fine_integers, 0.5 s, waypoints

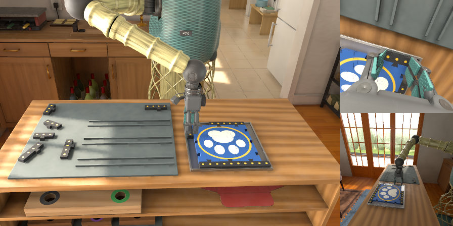R 689 25 47, 0 1 -100, -100 -7 0, 60. Base. Camera 1680 -42 725, -85 -1 -53, -3 100 2
68922,2547,4704,-22961,21329,25,6015,0,0,0

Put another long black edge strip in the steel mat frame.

70415,-2971,7928,-22466,21897,9,10733,1,0,2
